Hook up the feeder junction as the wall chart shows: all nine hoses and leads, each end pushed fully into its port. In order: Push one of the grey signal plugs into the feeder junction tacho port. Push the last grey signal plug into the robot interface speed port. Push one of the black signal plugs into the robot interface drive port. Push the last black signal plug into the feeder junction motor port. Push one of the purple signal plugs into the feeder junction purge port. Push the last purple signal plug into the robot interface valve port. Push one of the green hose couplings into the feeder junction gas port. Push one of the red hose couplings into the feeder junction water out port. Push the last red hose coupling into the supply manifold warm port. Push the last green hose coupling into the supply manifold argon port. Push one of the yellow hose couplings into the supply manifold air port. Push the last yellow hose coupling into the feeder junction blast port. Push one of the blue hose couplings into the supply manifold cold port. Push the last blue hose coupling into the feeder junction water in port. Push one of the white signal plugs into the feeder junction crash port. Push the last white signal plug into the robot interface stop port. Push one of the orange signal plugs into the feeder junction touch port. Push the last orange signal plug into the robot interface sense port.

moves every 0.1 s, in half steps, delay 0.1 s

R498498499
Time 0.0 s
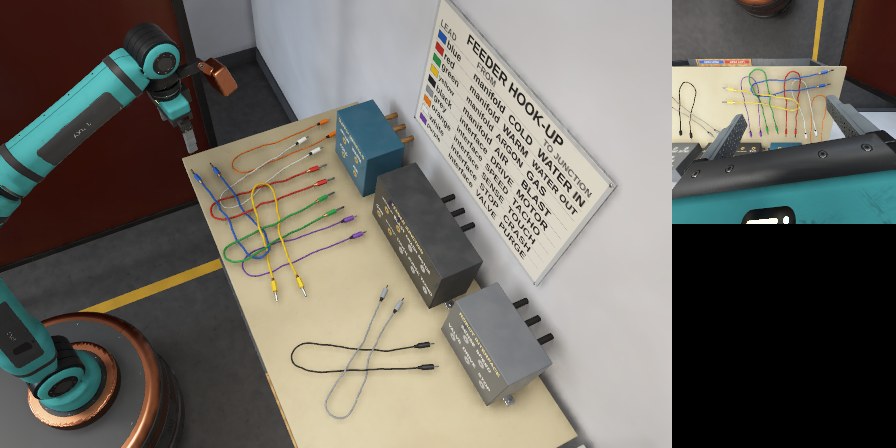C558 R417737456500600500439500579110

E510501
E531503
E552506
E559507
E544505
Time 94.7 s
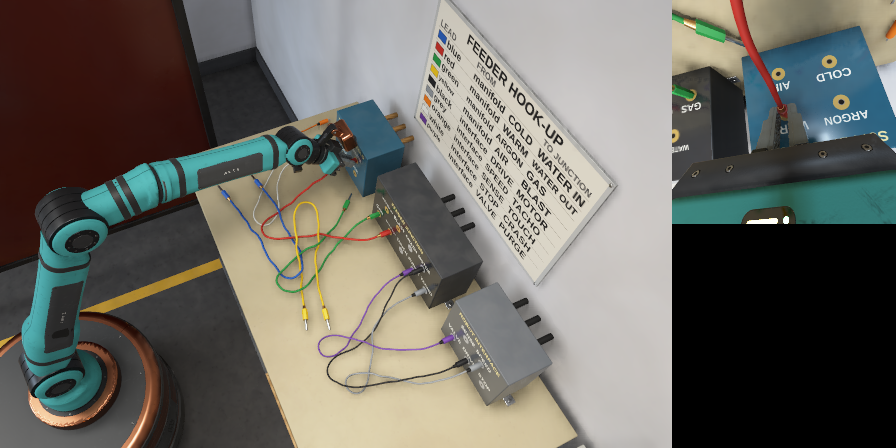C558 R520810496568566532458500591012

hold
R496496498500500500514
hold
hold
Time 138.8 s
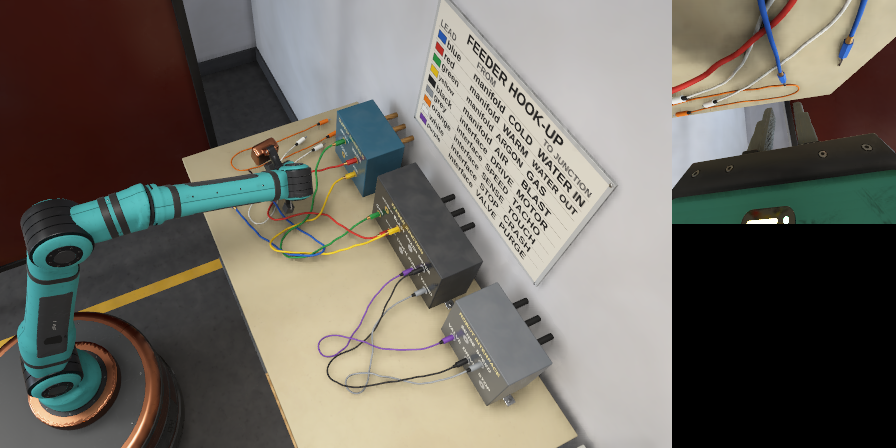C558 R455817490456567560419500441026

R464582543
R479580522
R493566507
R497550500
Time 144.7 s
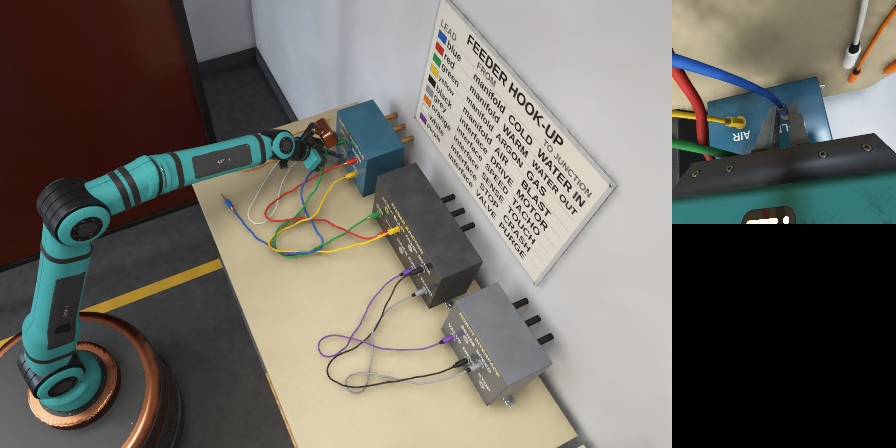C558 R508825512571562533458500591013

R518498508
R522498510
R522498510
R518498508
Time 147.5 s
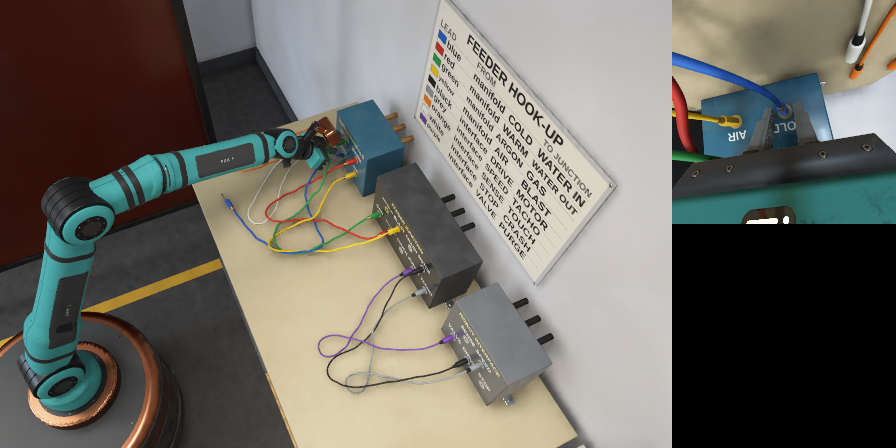C558 R511825514571562533458500591026

R483494490499500502500
R461488480
R432464466499498502500
R410436456499496502500
R411416459499486502500
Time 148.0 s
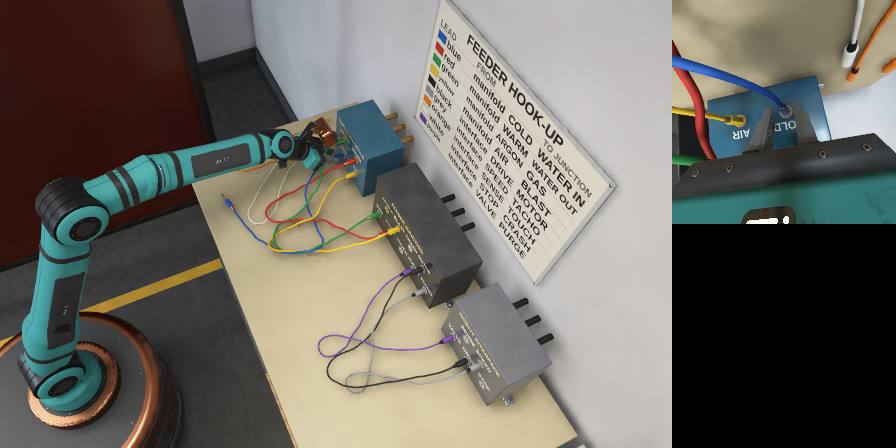C558 R506824512571562533458500591026

R428412470499474502500
R449416482499464502500
R459422487500458500500
R457440482500454500500
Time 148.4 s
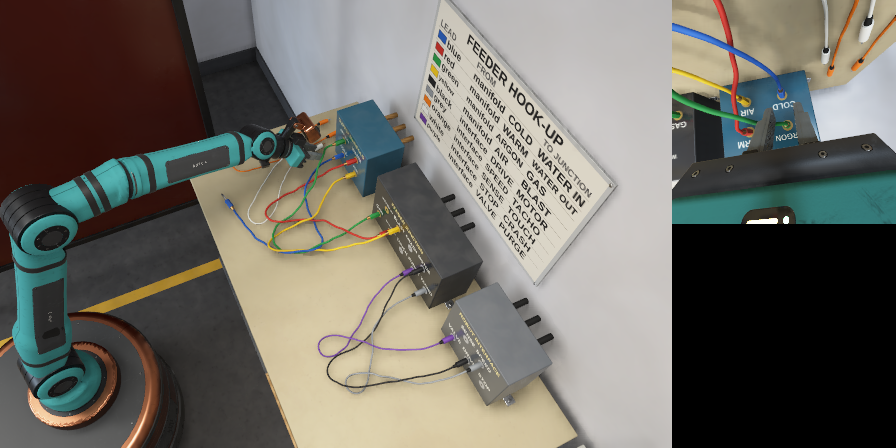C558 R494812506567563540449500586026

R454458471500452500500
R450476464500452500504
R445488460502448501500
R441498455501444501500
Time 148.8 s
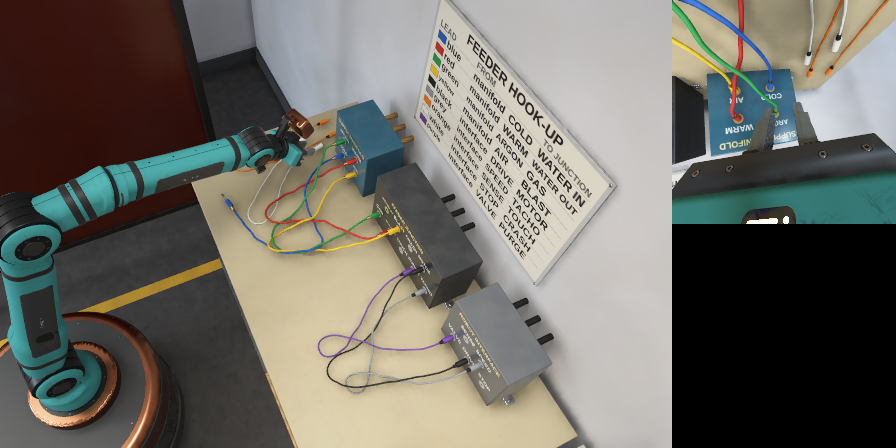C558 R488804503555563554429500571031

R435504451501436502500
R429510446500428500500
R424512439502422499503
R418514436502418499500
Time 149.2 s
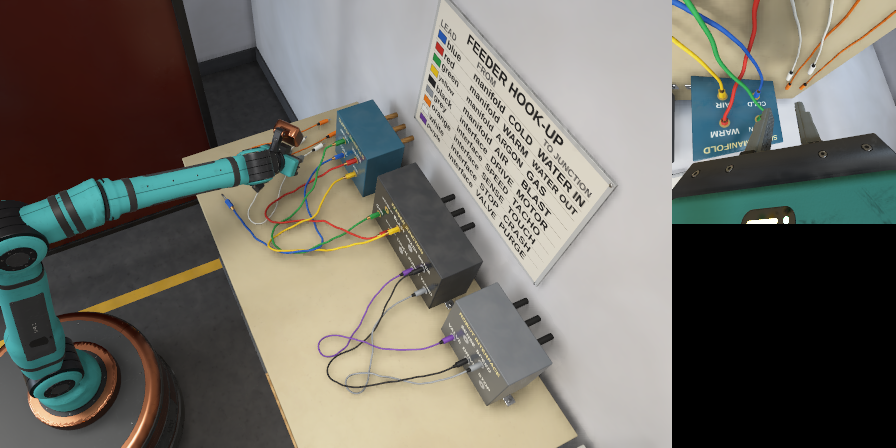C558 R478805495535564569411500545030

R418516433500418500500
R418520431499416502500
R416524426498416502500
R413528422498416502500
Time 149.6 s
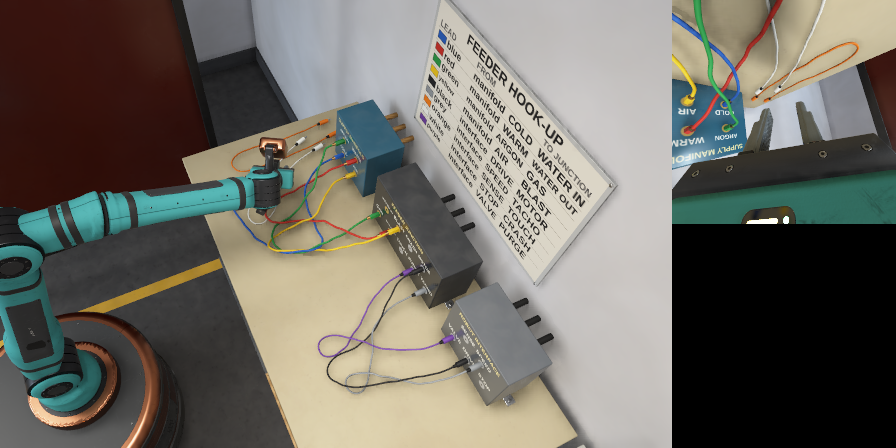C558 R466808486504563577400501504033

R410532416498418502500
R408538412498420502500
R411542413498426501500
R422542422497438501500
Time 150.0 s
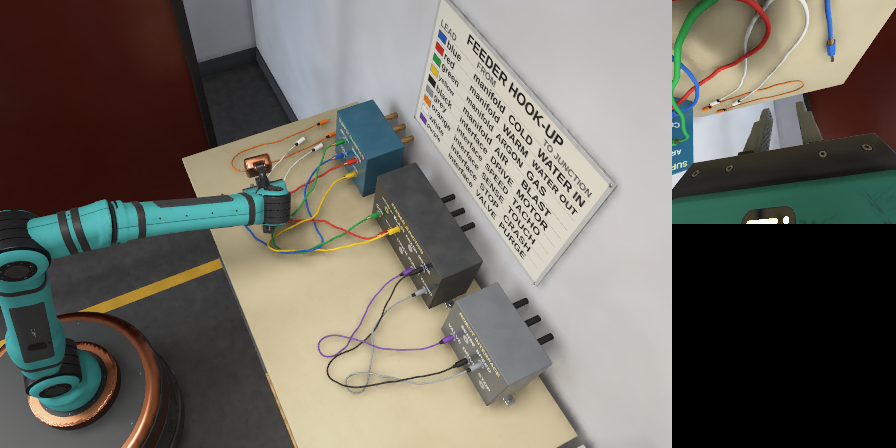C558 R453812473471564572408501462033

R438536438496454503500
R461524461
hold
hold
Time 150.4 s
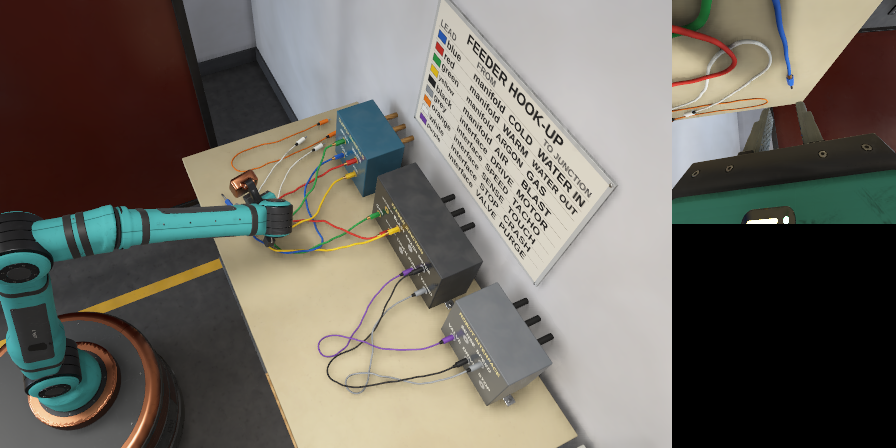C558 R443818463453564561422501438033

R495502496
hold
hold
hold
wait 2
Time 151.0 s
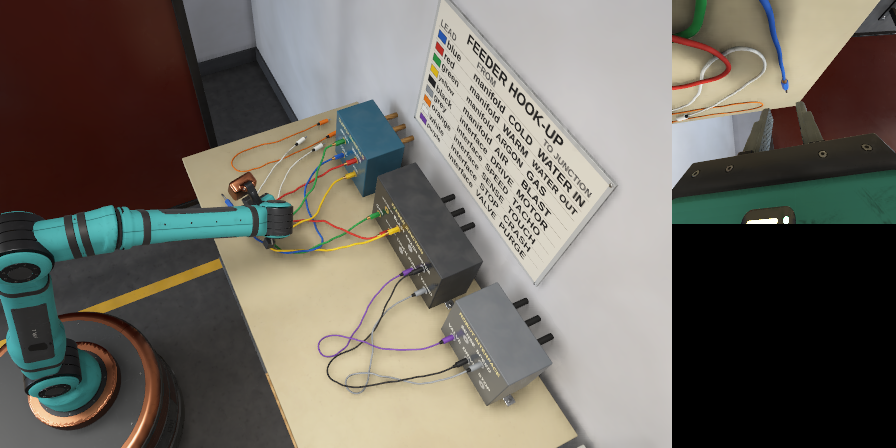C558 R442819462451564559423500436033

R499500502
hold
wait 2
R483508514500502500496
R466520532500504500493
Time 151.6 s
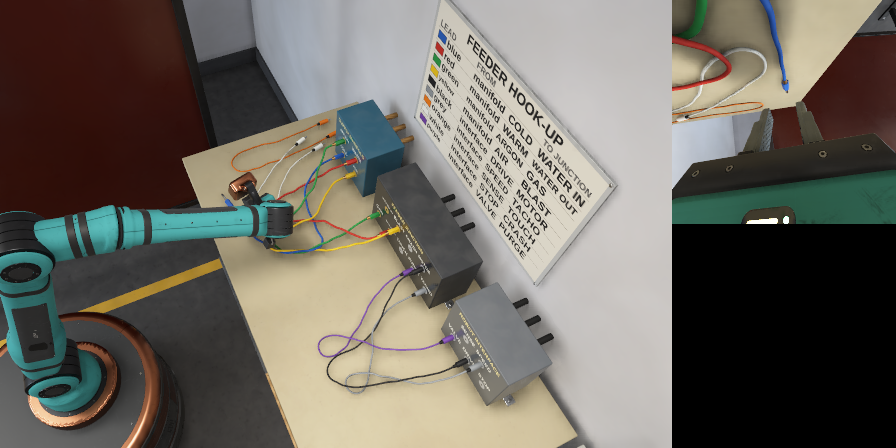C558 R442819462451564559423500436033

R447538555500510500500
R436550566501512498500
R437562563501512498500
R449566549
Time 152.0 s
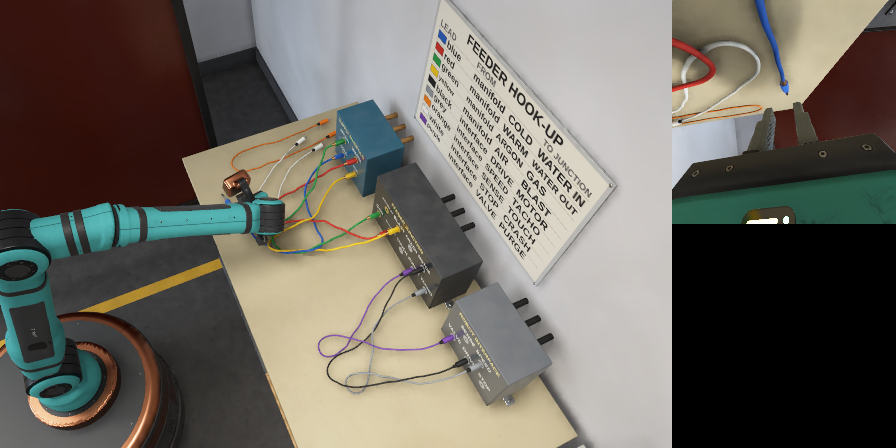C558 R436824469453564561421499439026

R469560529
R485548514
R493530503
hold
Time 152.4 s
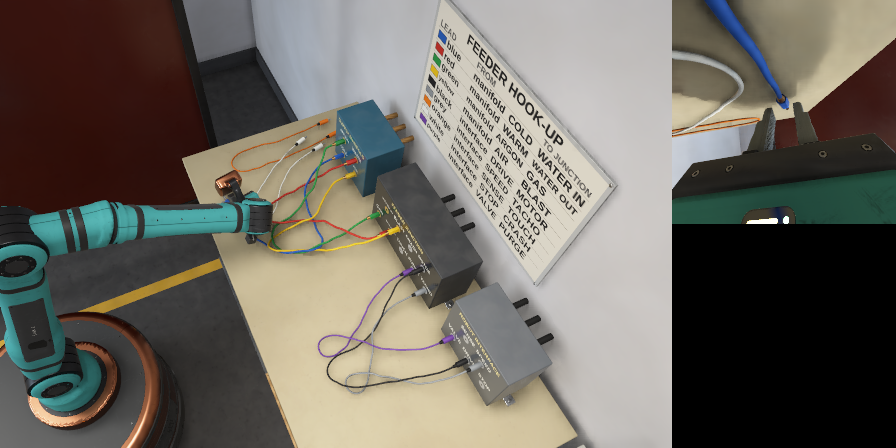C558 R430834475455564562419500442026

hold
hold
R498498499500500500474
hold
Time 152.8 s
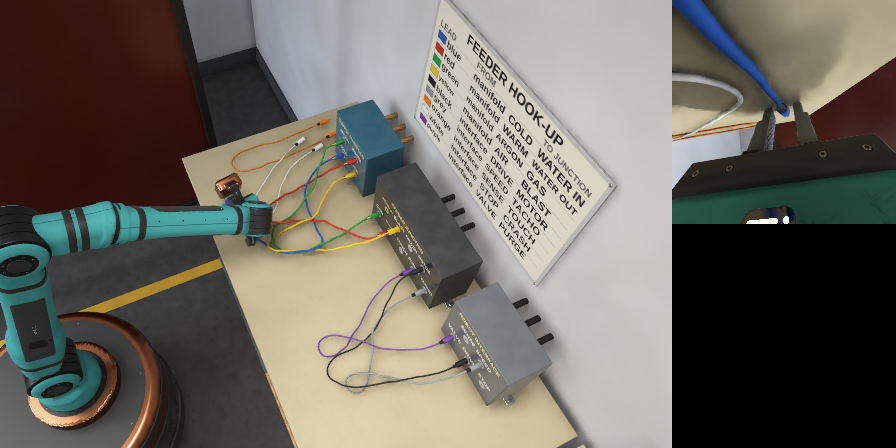C558 R430836475456564563419500442026

hold
hold
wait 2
R501470498500502500500
R508438496500508500500
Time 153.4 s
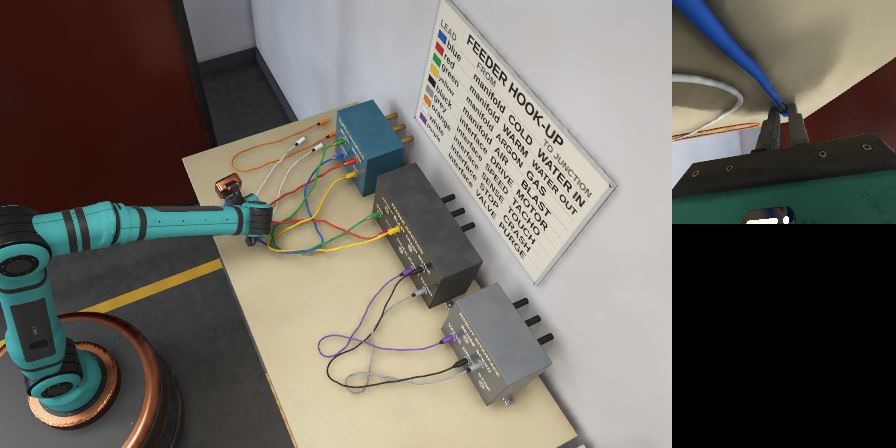C558 R430836475455564563419500442013

R531396488500524500500
R560372481500544500500
R594370473500564500500
R621382466501578498500
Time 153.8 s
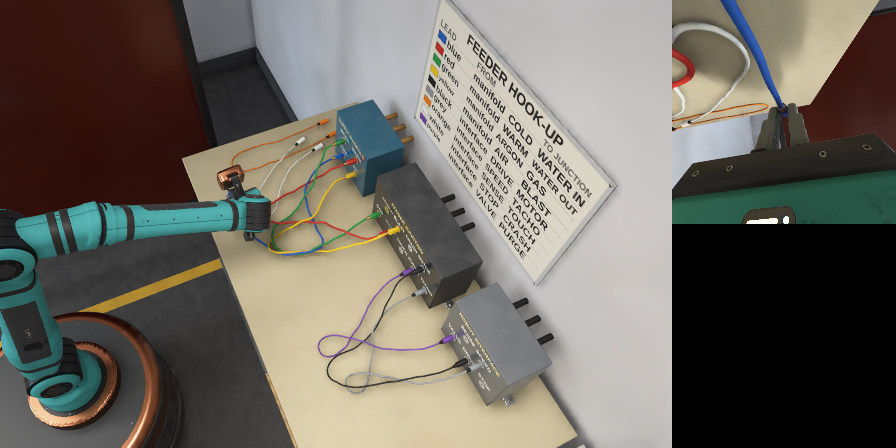C558 R435822473464564568411500454013

R639410461501586498500
R650434459501588498500
R653460456500590498500
R654476453500590498500
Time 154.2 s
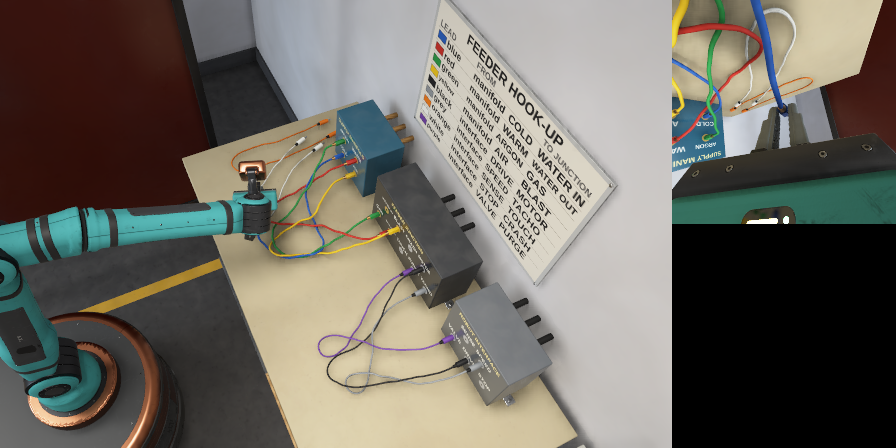C558 R456808468496564577400499496013

R651486450500592498500
R652492447500592498500
R655496446500592498500
R658498442499590496500
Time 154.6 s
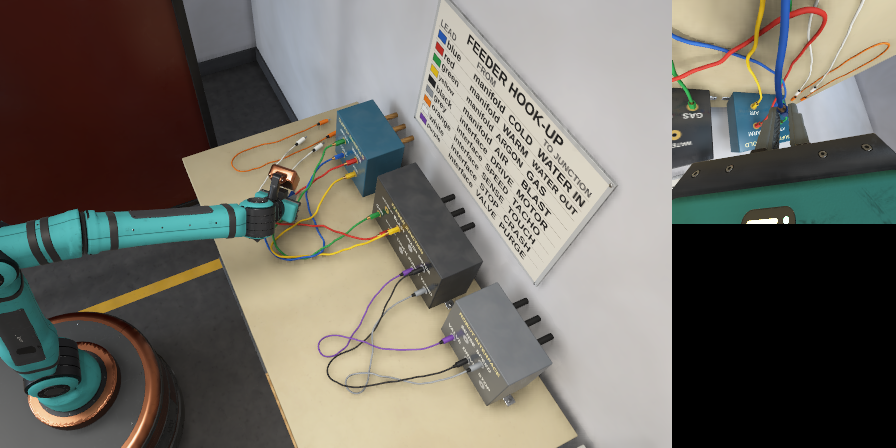C558 R480806460531565570409499542013

R657500442500584496500
R653500443499578496500
R655502448500570497500
R661510455500562497500
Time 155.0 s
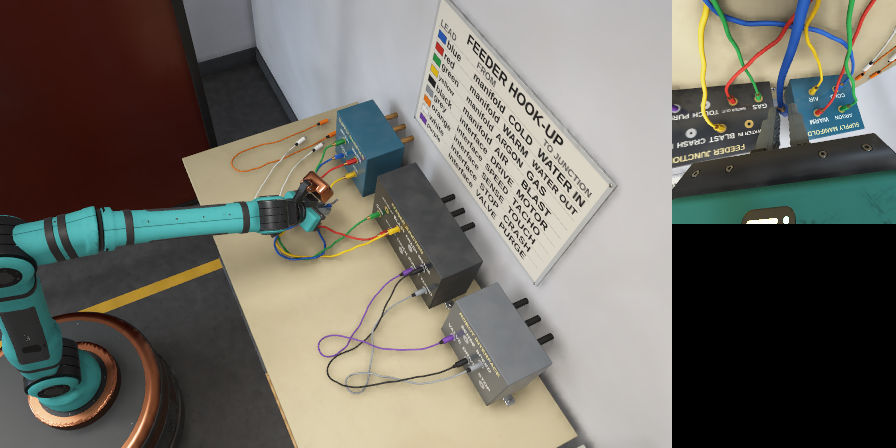C558 R504806451558565549436499577013

R651514469500548497500
R629518492
R588514505
R549508509499506497500
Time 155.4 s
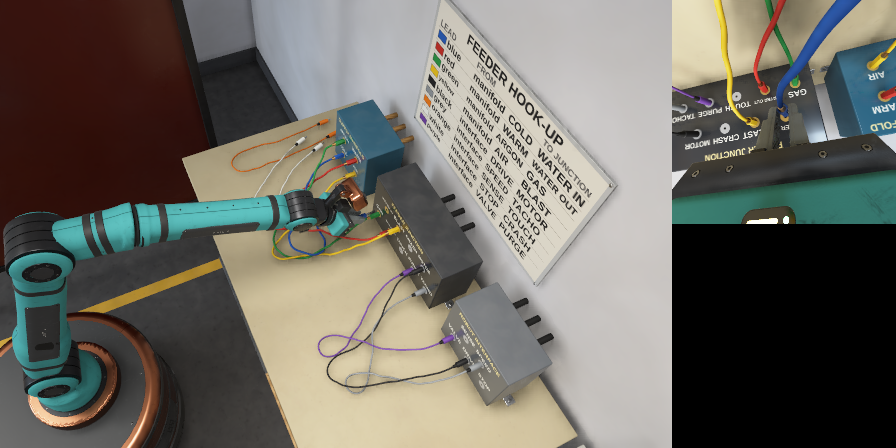C558 R527808447569564534456499590013

hold
hold
hold
hold
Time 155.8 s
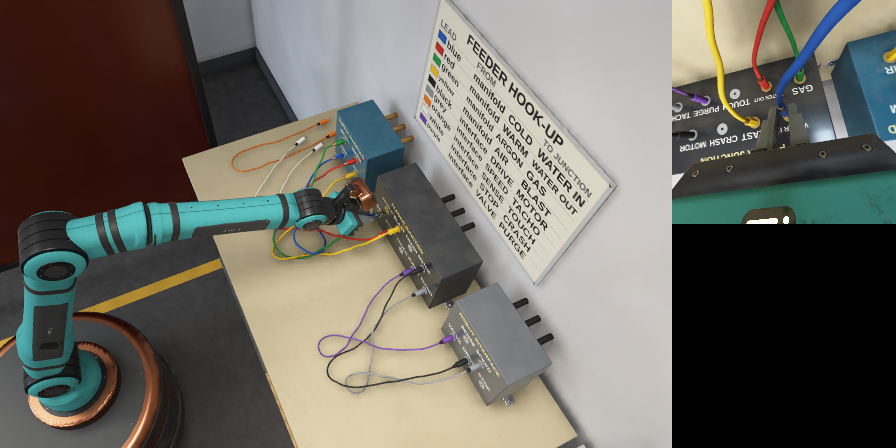C558 R531809448570564532458500591013

R497498501
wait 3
R499496502
R503494503499500502500
R506494505
R508494506
